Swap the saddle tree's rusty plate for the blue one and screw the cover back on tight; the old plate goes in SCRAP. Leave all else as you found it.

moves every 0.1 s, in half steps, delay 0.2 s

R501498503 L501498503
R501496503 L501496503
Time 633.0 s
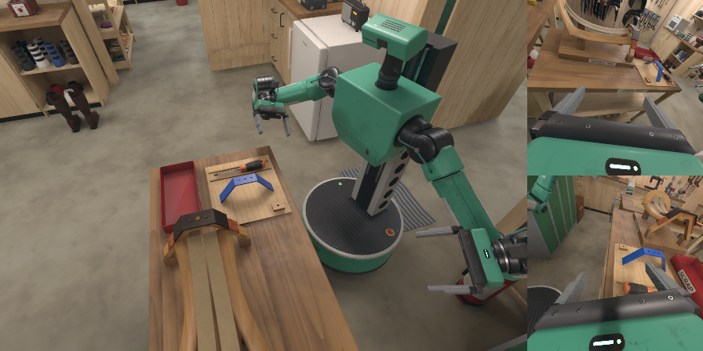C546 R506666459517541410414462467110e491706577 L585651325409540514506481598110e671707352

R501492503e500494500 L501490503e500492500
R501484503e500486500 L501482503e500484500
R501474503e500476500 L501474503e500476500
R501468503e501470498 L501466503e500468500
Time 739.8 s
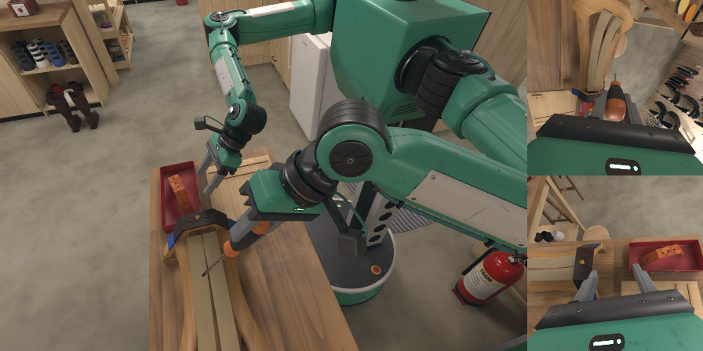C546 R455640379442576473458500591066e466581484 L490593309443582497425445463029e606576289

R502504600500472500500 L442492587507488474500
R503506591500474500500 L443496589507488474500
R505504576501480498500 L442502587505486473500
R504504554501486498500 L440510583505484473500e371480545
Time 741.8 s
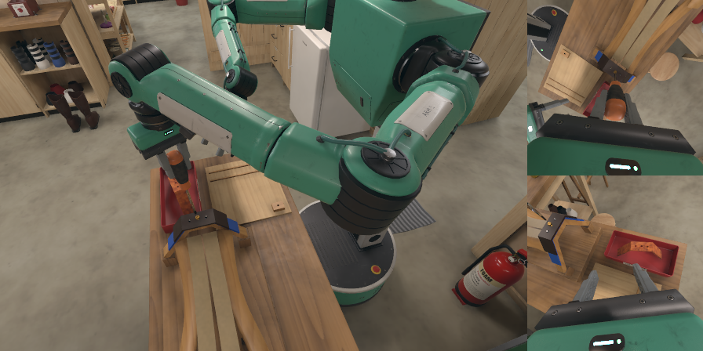C546 R456643413453576455431500573066e464578526 L452606355500600500424500435029e533568311

hold
L504504500
L504512500
L503518499
L502516501500508500500
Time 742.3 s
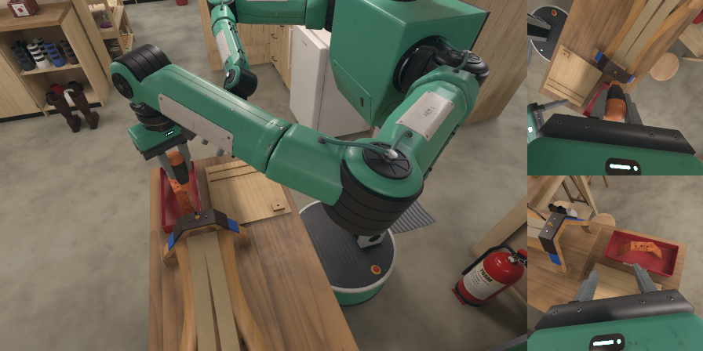C546 R456643413453576455431500572066e464578526 L453606354500600500424500435029e533568311

L503510502500546500500
L505504503500586500500
L505502503500608500500
L506502501500612500500
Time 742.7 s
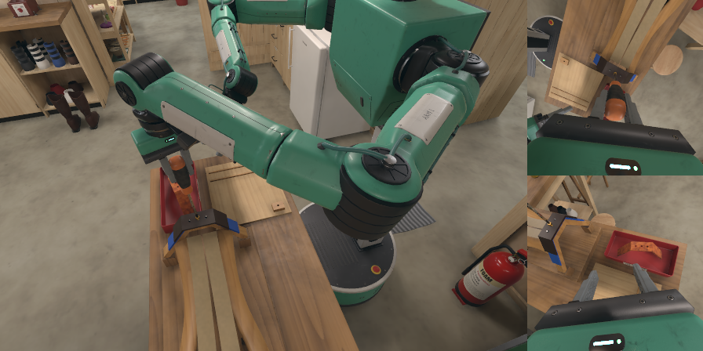C546 R456643413453576455431500572066e464578526 L453609354500600500412500452029e534570310

L506502501500614500500
L507502500500614500500
L507502500501614498500
L507502497501614498500
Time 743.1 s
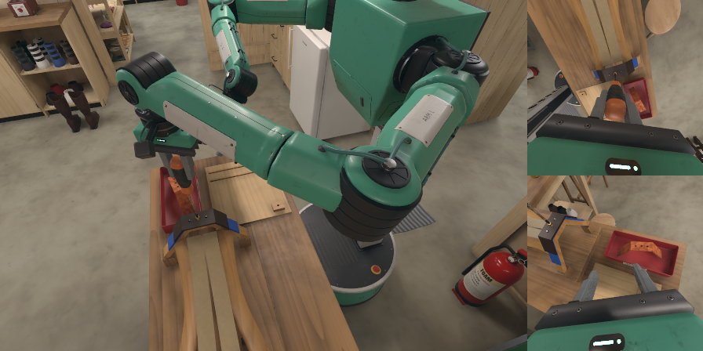C546 R456643413453576455431500573066e464578526 L454609355500600500405500531029e534571310

L507500497501614498500e500500500
L507500497500614500500
L507500497500614500500
L504500498500612500500
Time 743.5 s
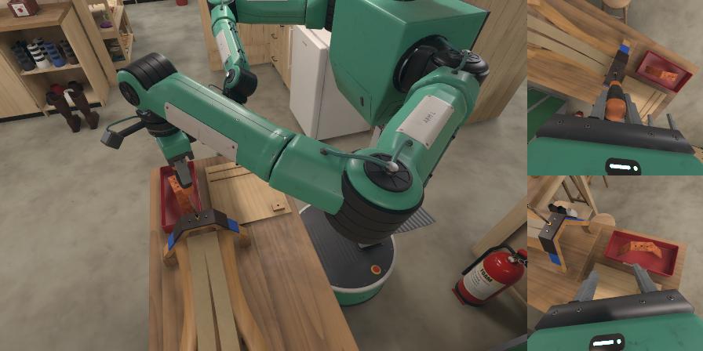C546 R456642413453576455431500572066e464578526 L454609354500600500458499591029e534572310

L502500497499612497500
L502500497498612499500
L502500497500612500500
L502500497500612500500
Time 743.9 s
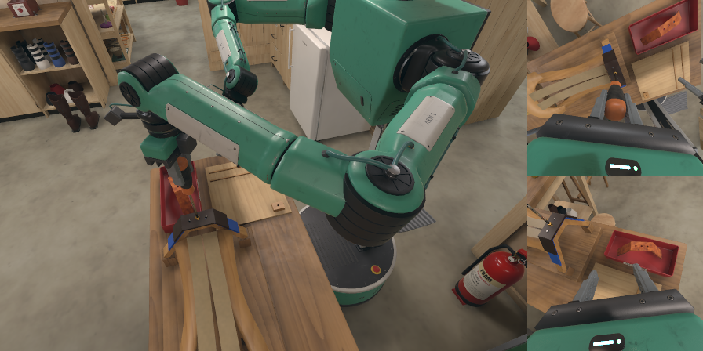C546 R456643413453576455431500572066e464578526 L454609353500600501538500593029e535572309

L501500498498614499500
L498500499498614499500e494496506
L498500499498614499500
L498500499498612499500
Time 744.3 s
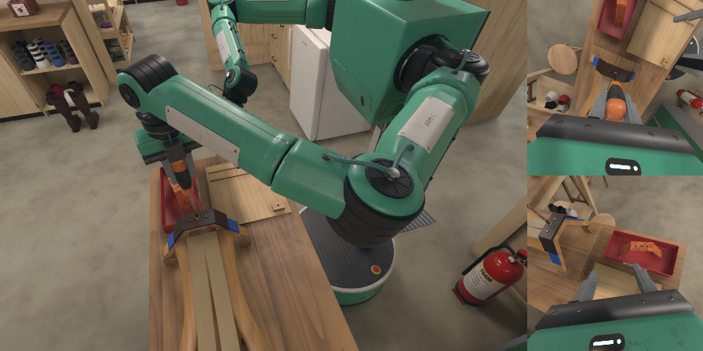C546 R456643413453576455431500572066e464578526 L454609353499600501593501536029e535573309

L500500500500612500500
L500500500500612500500
L499500502500612500500
L499500502498614499500
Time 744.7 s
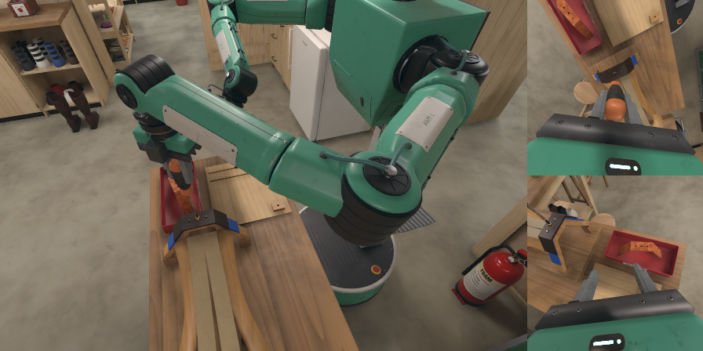C546 R456643413453576455431500572066e464578526 L453609353500600501590501456029e534573310

L501500503500614500500
L501498503500604500500
L502492504499566502500
L503486502497518501500
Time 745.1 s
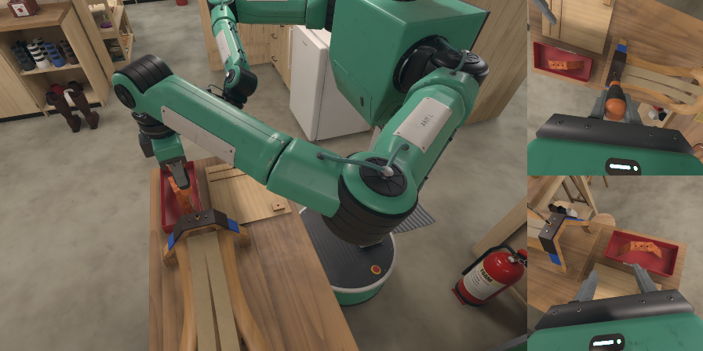C546 R456643413453576455431500572066e464578526 L453609353500600501530501404029e533574310

L503486499497458501500e495488504
L503492499498412499500e495490504
L504496500500390500500e499496502
L506498499500386500500
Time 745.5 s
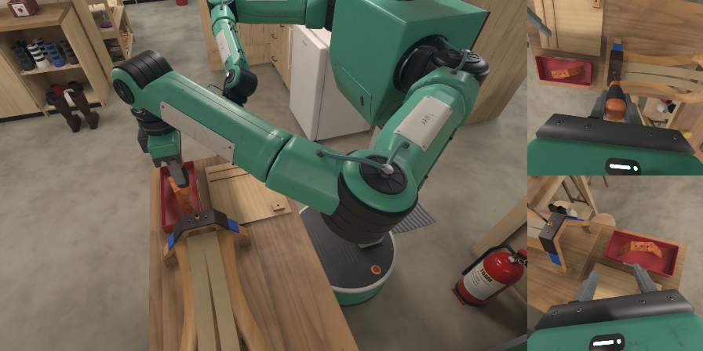C546 R456642413453576455431500572066e464578526 L453607353500600500532500405029e533573310

L506496499499386502500
L506496501497386501500
L508498502498384499500
L506498501500384500500
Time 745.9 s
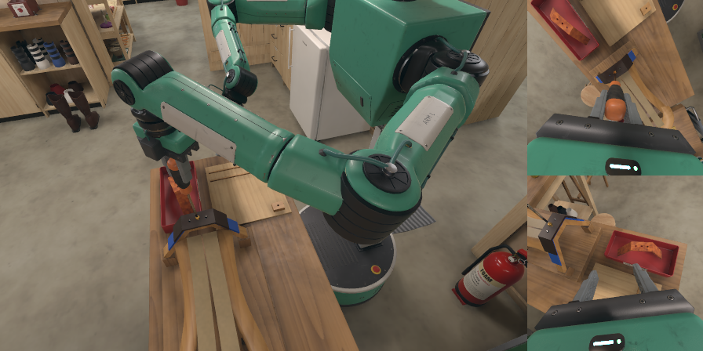C546 R456643413454576455431500572066e464578526 L453607352500600500586500450029e534572310

L506498501499384502500
L505498503497386501500e499492502
L506496506498386499500
L505496508500384500500
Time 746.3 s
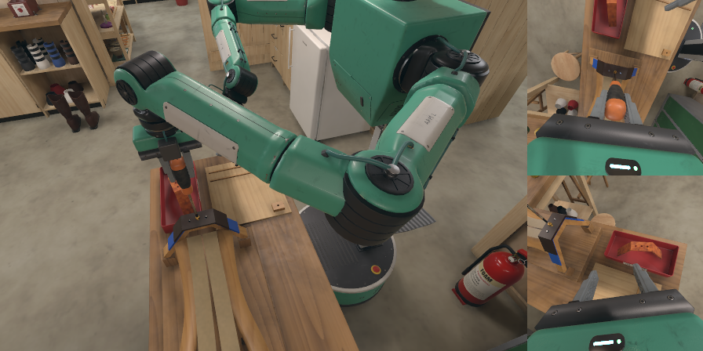C546 R456643413453576455431500572066e464578526 L454608353500600500591500541029e534572309

L503498507499384502500
L502498504497386501500
L502498504498386499500
L501496506498384499500
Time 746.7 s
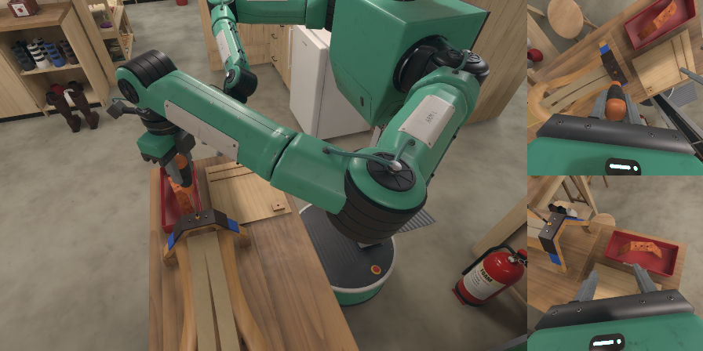C546 R456643413453576455431500573066e464578526 L454608353500600500531500595029e535571309

L500496507497384501500
L500496507497384501500
L501498506499386502500
L500498504499386502500e495494504
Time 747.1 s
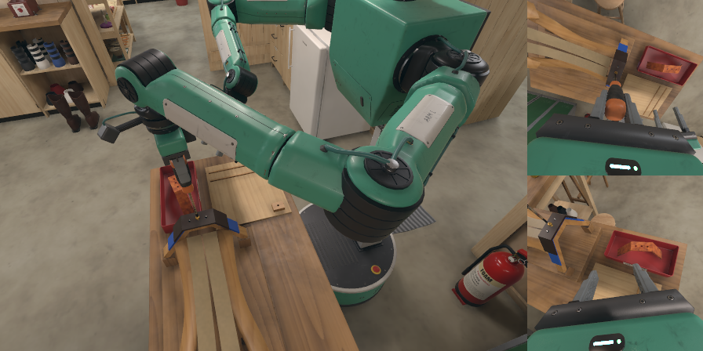C546 R456643413453576455431500573066e464578526 L454607354500600500450500587029e534571310

L499498502498384499500
L499496502498384499500
L499498502498386499500
L499498502499392502500
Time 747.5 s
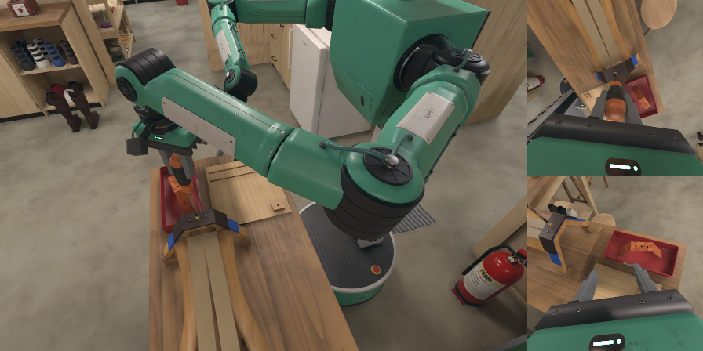C546 R456642413453576455431500572066e464578526 L454607354500600500402500521029e534569310

L499498502500430500500
L502498501500474500500
hold
hold
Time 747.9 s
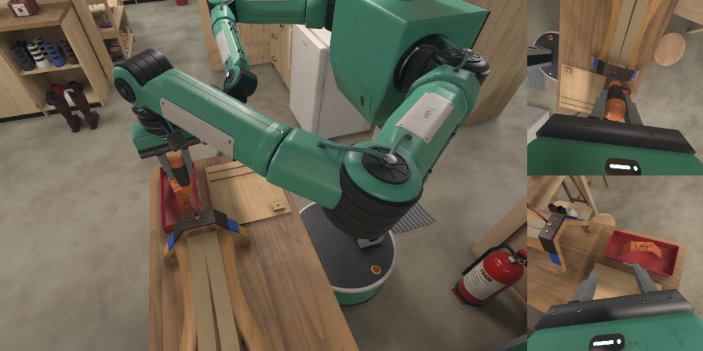C546 R456643413453576455431500572066e464578526 L453607354500600500408500461029e533569310

L503504502
L503512502500506500500
L503510502500546500500
L505502503500588500500
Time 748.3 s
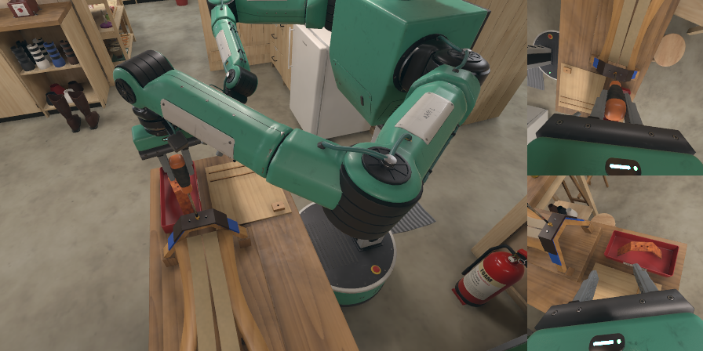C546 R456643413453576455431500572066e464578526 L453608354500600500408500461029e533570310

L505502503500610500500e495498504
L506500501500616500500
L506500501503616499500
L506500499501616498500
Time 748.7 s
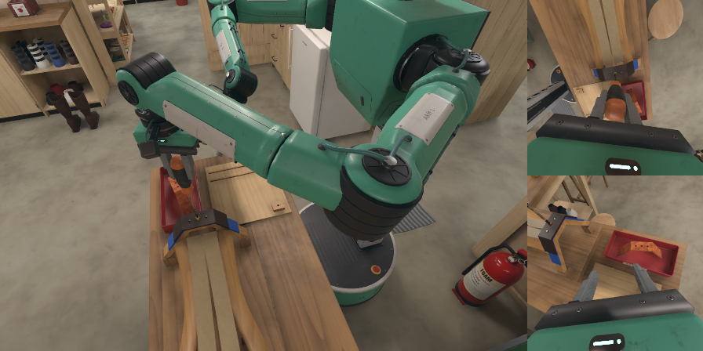C546 R456643413453576455431500573066e464578526 L453609355500600500402500522029e534570310

L506500499501616498500
L506500499500616500500
L506500499500614500500
L504500498501614498500
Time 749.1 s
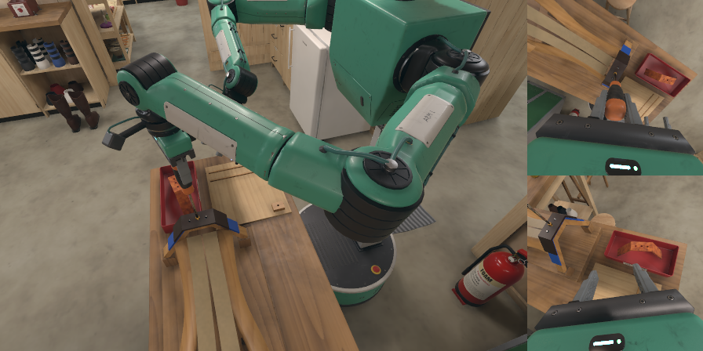C546 R456643413453576455431500573066e464578526 L454609354500600500452500588029e534571310

L504500498501616498500
L504500498501616498500
L504500498501616498500e495496504
L502500497501614498500
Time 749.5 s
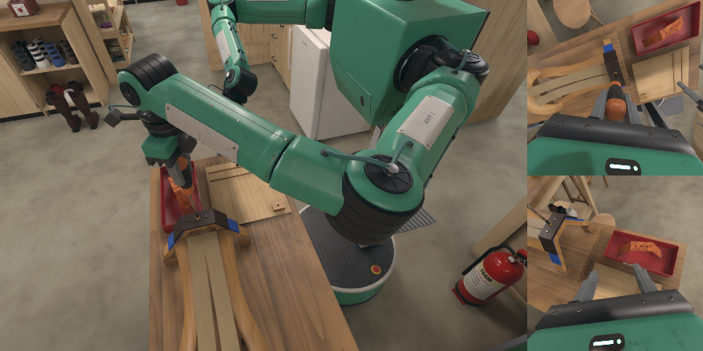C546 R456643413453576455431500572066e464578526 L454609354500600500533500595029e534572309

L501500498501616498500
L501500498500616500500
L500500500498616499500
L500500500498614499500
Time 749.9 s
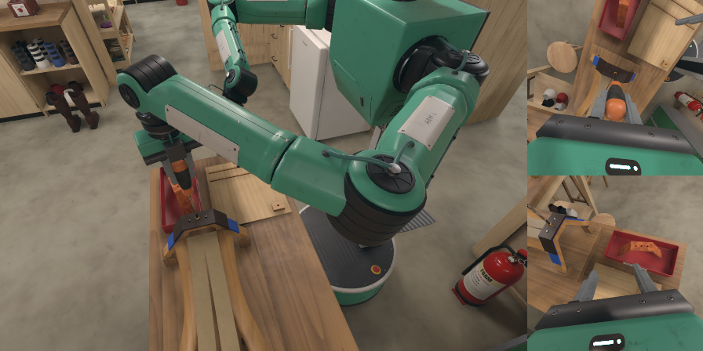C546 R456643413453576455431500572066e464578526 L454609353499600501592500539029e535572309

L500500500498614499500
L500500500500616500500
L499500502500616500500
L499500502500616500500
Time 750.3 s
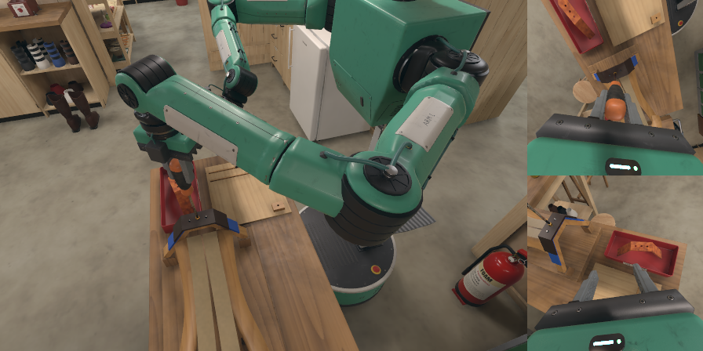C546 R456643413453576455431500573066e464578526 L453609353499600501591501459029e534573309

L498500503498616499500e490496508
L500498504498608499500
L501492503500568500500
L503486499500518500500
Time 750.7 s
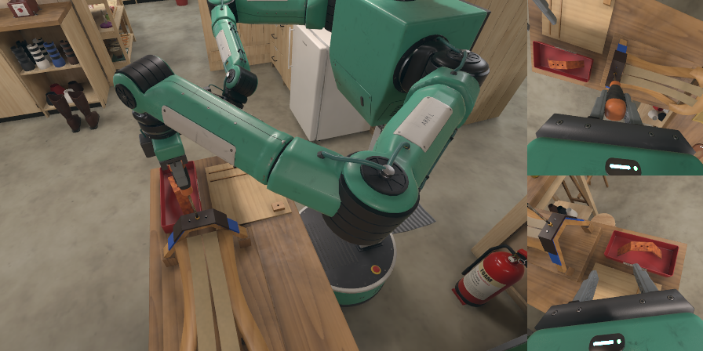C546 R456642413453576455431500572066e464578526 L453609353500600501530501405029e533573310

L503486499497458501500
L504490500497412501500
L504496500500390500500
L504496500500384500500
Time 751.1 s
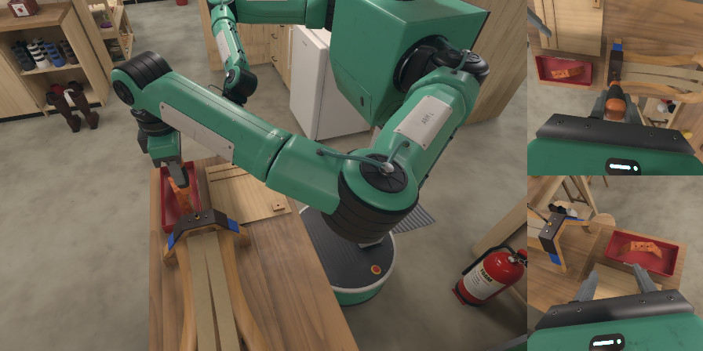C546 R456643413453576455431500572066e464578526 L453608353500600500531500405029e533572310

L504498500498384499500
L506498501497386501500
L506498501499386502500e500496500
L508496502499386502500
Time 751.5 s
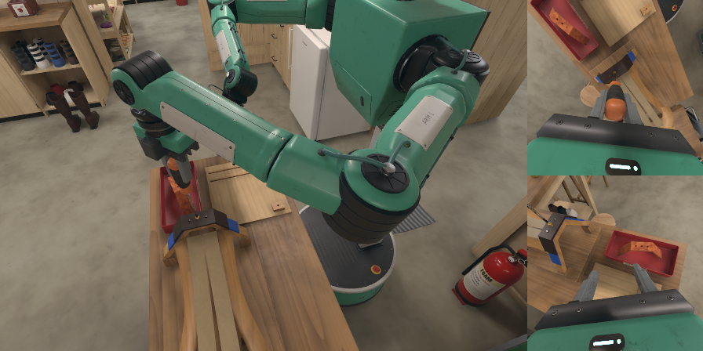C546 R456643413453576455431500572066e464578526 L453608353500600500591500460029e533572310

L508496502500384500500
L505498503498384499500
L504498505498386499500
L504498505497386501500
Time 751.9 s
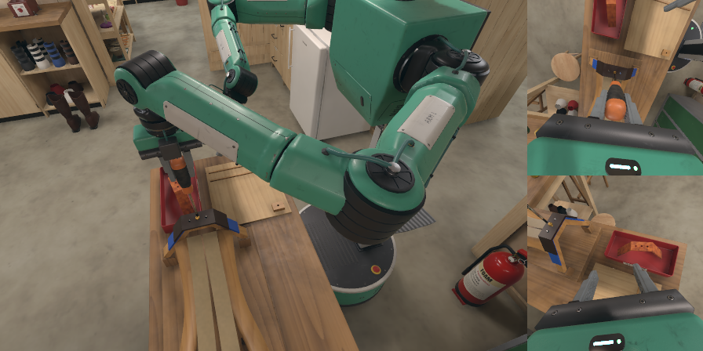C546 R456643413453576455431500572066e464578526 L454607353500600500591500540029e534571309

L504498505497384501500e499494502
L504498505497384501500
L503496507499384502500
L500496507499386502500
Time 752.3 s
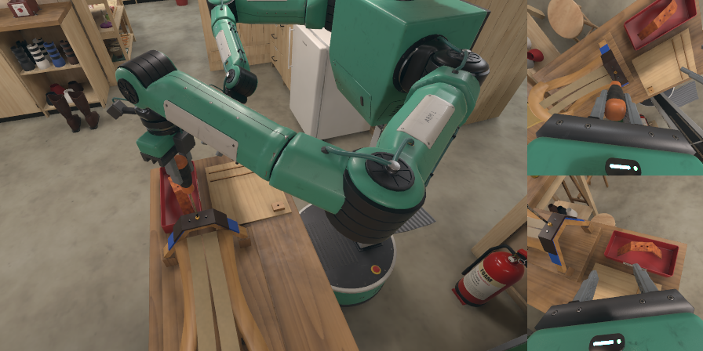C546 R456643413453576455431500573066e464578526 L454608353500600500531500595029e534571309

L500498504500386500500
L500498504498384499500
L500498504498384499500e494494506
L500496504497384501500
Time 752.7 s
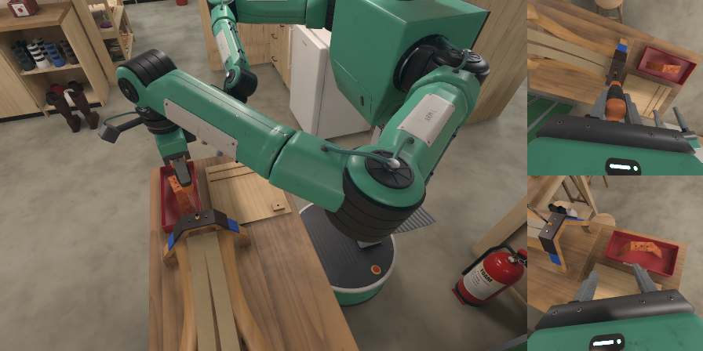C546 R456643413453576455431500572066e464578526 L454608354500600500451500587029e534570310

L501496503497384501500
L501498503500386500500
L499498502500386500500
L497498501498392499500
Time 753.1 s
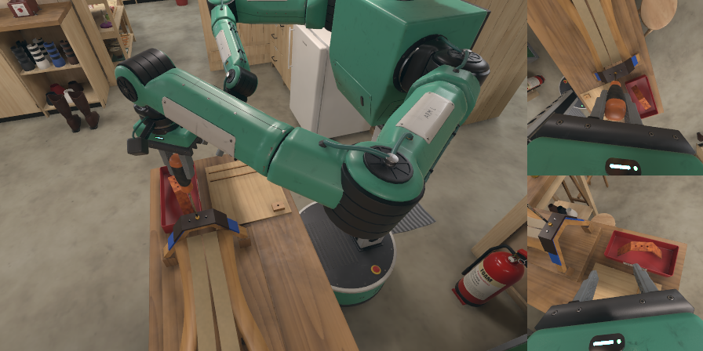C546 R456643413453576455431500572066e464578526 L454608355500600500402500521029e534569310

L499498502498432499500
L502498501500474500500
L503496502
L503496502
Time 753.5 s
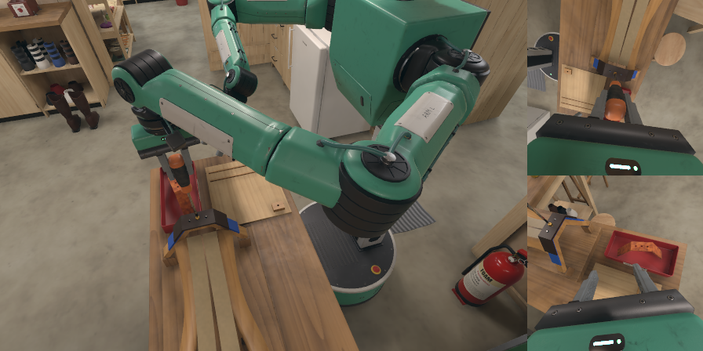C546 R456643413453576455431500572066e464578526 L453608354501600500408501461029e533569311

L503498502
L502506501
L501512503499506502500
L502508504500546500500e495500504
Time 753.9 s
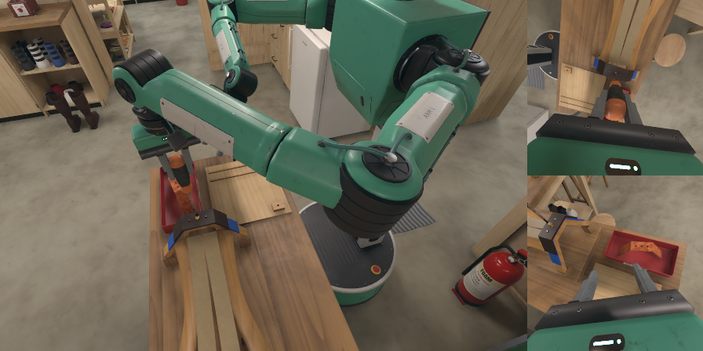C546 R456643413453576455431500572066e464578526 L453608354500600500408501461029e533569310

L505502503500588500500
L506500501502610501500
L506500501502614501500
L506500501501616498500
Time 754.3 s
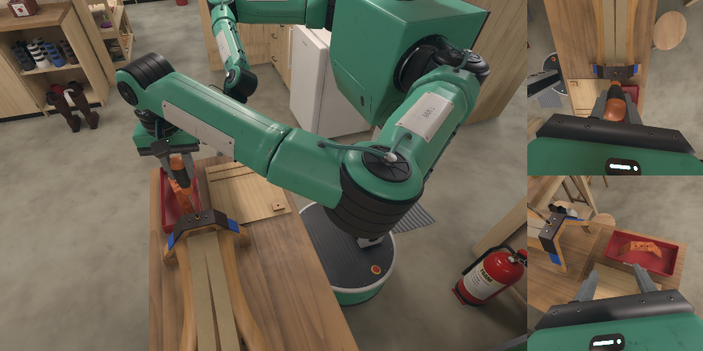C546 R456643413453576455431500572066e464578526 L453609355500600500400500502029e534569310

L506500501500616500500
L506500499501616498500
L506500499501614498500
L504500498501614498500
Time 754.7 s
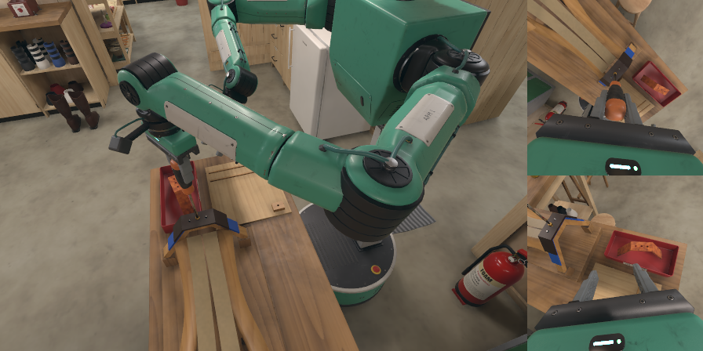C546 R456643413453576455431500572066e464578526 L454609355500600500434500575029e534570310

L505500496502616501500e500498500
L505500496503616499500
L504500498500614500500
L501500498498614499500
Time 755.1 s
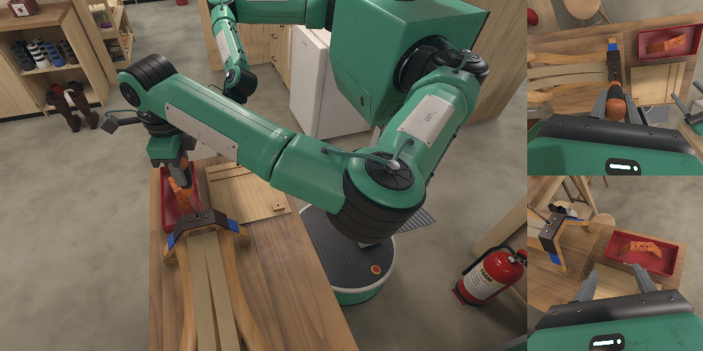C546 R456643413453576455431500572066e464578526 L454609354500600501512500599029e534571309

L501500498498616499500
L501500498500616500500
L501500498500616500500
L498500499500614500500
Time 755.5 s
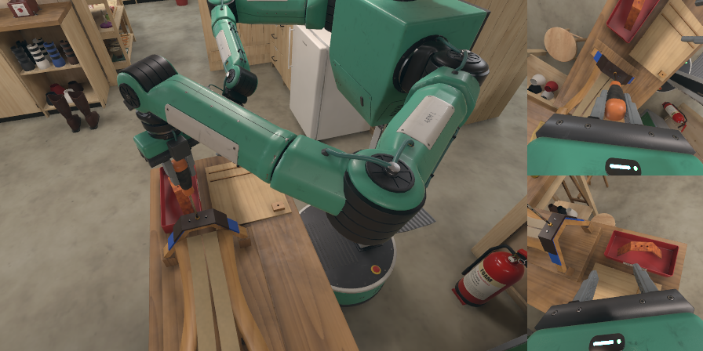C546 R456643413453576455431500573066e464578526 L454609353499600500582500558029e535572309

L498500499500614500500
L497500501500616500500
L499500502500616500500e491498506
L499500502500616500500
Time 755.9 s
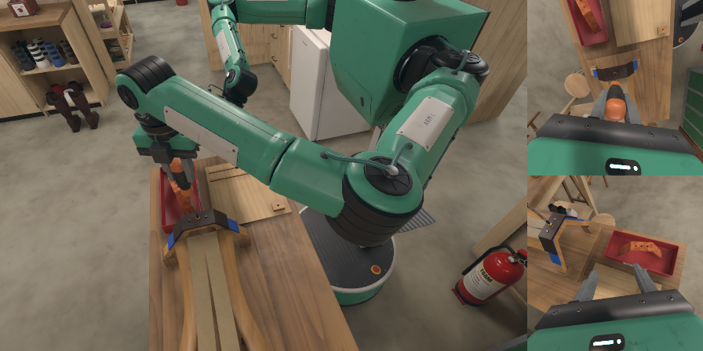C546 R456643413453576455431500572066e464578526 L453609353500600501598501478029e534573309

L501498503500616500500
L500498504500614500500
L500498504500608500500
L501492503500570500500
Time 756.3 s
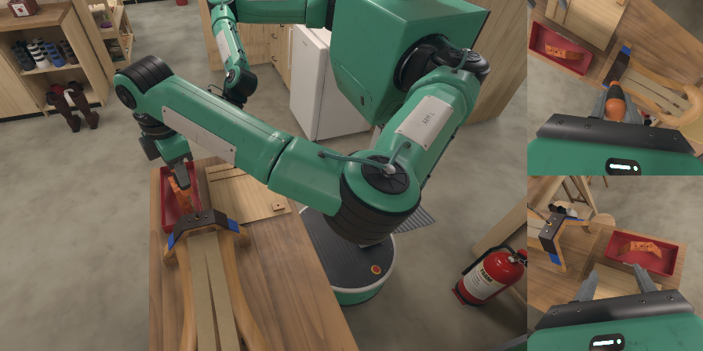C546 R456643413453576455431500572066e464578526 L453609353500600501549501413029e534573310

L503486502499520502500
L504486500497458501500
L504492500498410499500
L503496499500388500500e499494502
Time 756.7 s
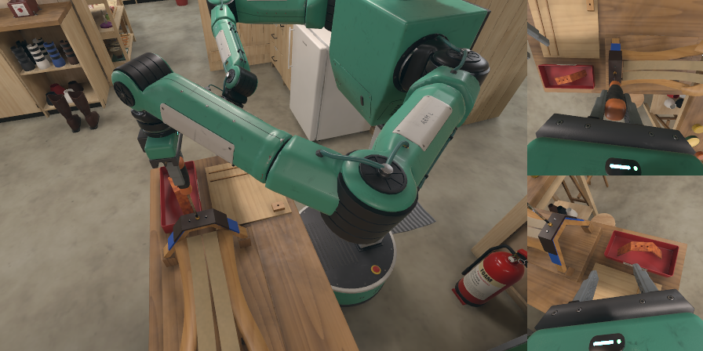C546 R456643413453576455431500572066e464578526 L453608353500600500515500401029e533573310

L503496499499386502500
L506496499497386501500
L506498501498384499500
L506498501500384500500
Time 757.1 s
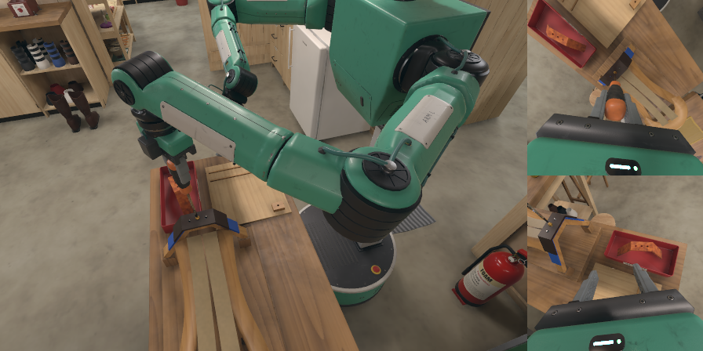C546 R456643413454577455431500572066e464578526 L453608353500600500581500441029e534571310

L506498501499386502500
L506498501497386501500
L507498504498384499500
L506496506500384500500e499492502
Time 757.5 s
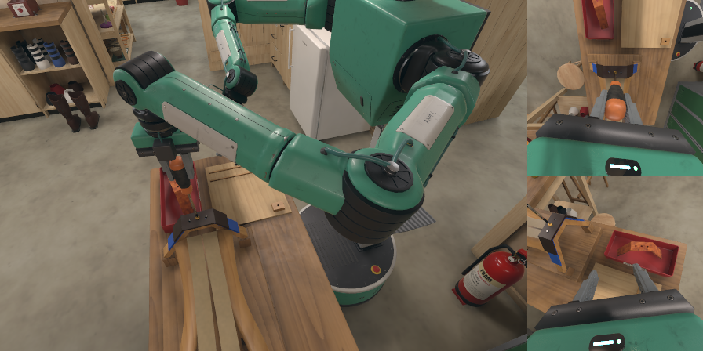C546 R456643413453576455431500572066e464578526 L454608353500600500598500521029e534571310

L504498505499386502500
L504496505497386501500
L503498507498384499500
L503496507498384499500
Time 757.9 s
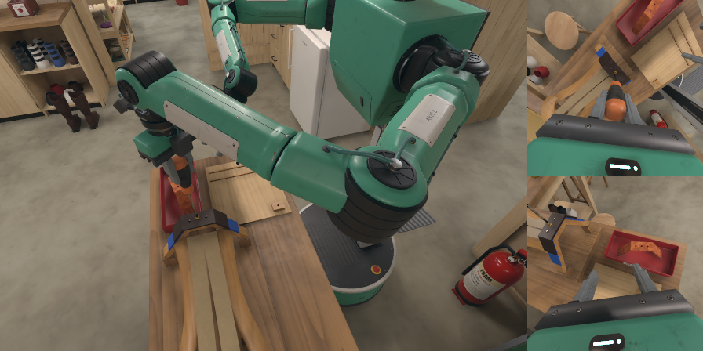C546 R456643413453576455431500573066e464578526 L454608353500600500550500586029e535570309

L501498506497384501500
L501498506497386501500
L501498506499386502500
L500496504500384500500e494490506
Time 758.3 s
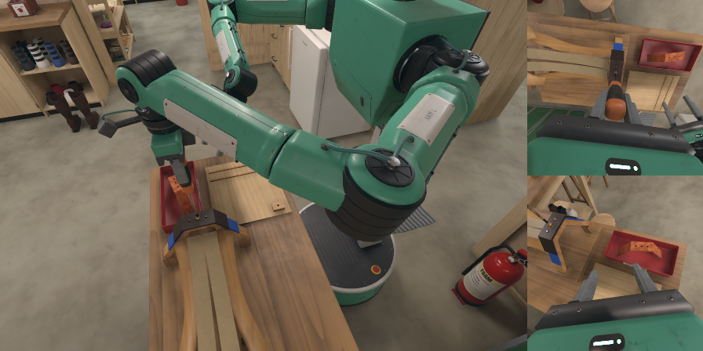C546 R456643413453576455431500572066e464578526 L454608354500600500469500595029e534570310

L498496503498384499500
L498496503498384499500
L499498502497384501500
L499498502499386502500
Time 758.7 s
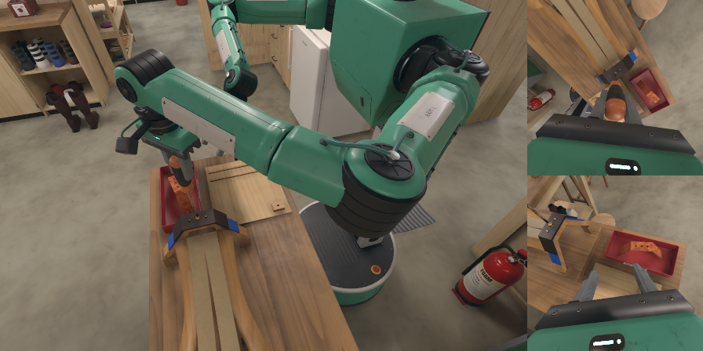C546 R456643413453576455431500572066e464578526 L454608355501600500409501541029e534568310

L499498502499394502500
L502496501500430500500
L502496501
hold
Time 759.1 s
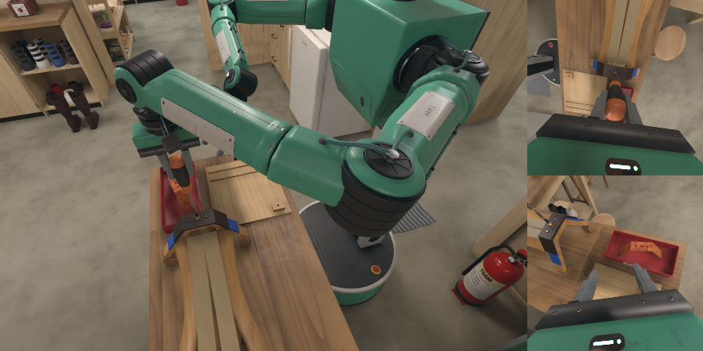C546 R456643413453576455431500572066e464578526 L453608354500600500406500465029e534568310

hold
L503506502
L503514502500506500500
L503510502500546500500
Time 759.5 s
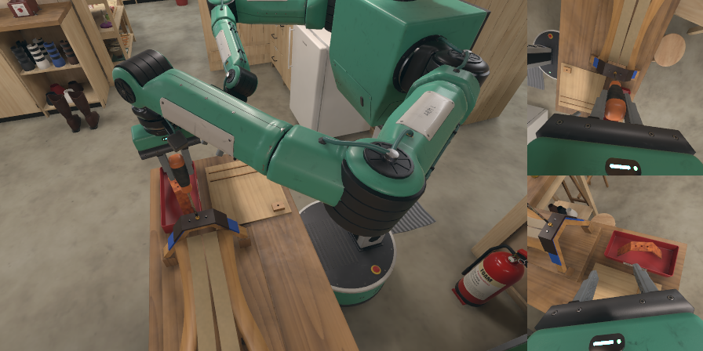C546 R456643413453576455431500572066e464578526 L453608354500600501408500461029e534568310

L505504503500588500500
L505502503500610500500
L506502501500616500500
L506502499503616499500
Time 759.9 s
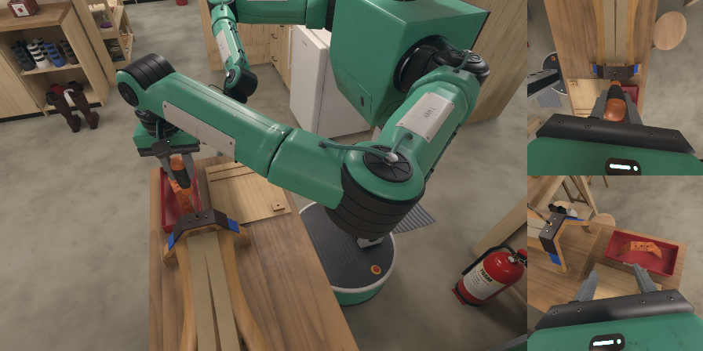C546 R456643413453576455431500573066e464578526 L453609355500600500400500501029e534569310

L506502499503616499500e500500500
L506502499500616500500
L504502500500616500500
L506502499500616500500
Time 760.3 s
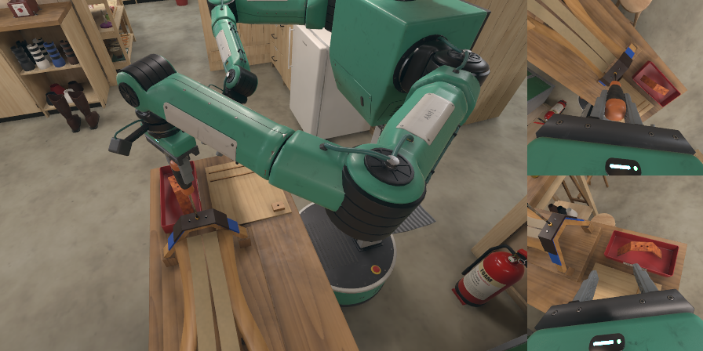C546 R456643413453576455431500572066e464578526 L454609354500600500434500575029e534570310

L504502498500616500500
L504500498501616498500
L502500497501616498500
L502500497501616498500
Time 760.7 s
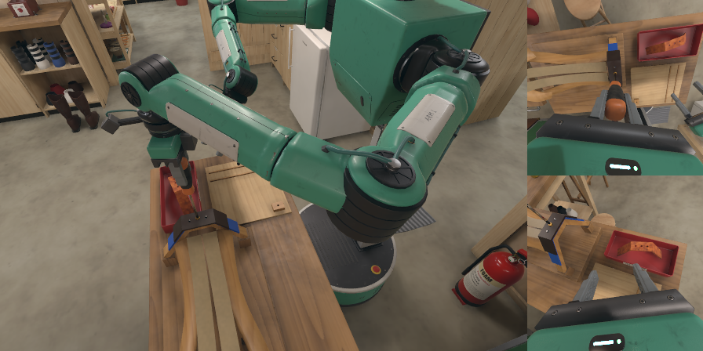C546 R456643413453576455431500572066e464578526 L454610354500600500511500599029e535570309

L501500498500616500500
L501500498500616500500
L501500498500614500500e495498504
L498500499500614500500
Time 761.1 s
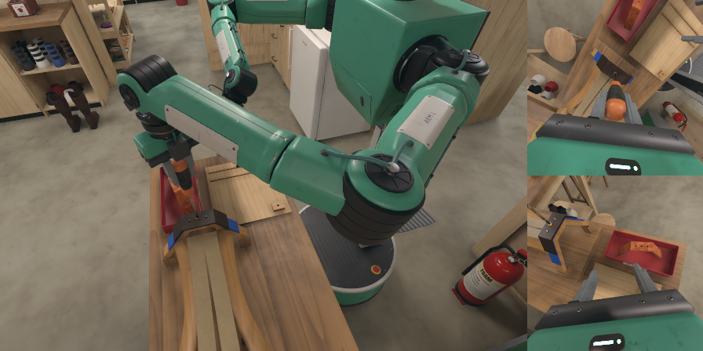C546 R456643413453576455431500572066e464578526 L454610353500600500582500558029e535572309

L500500500500616500500
L499500502500616500500
L499500502500614500500
L499500502500614500500
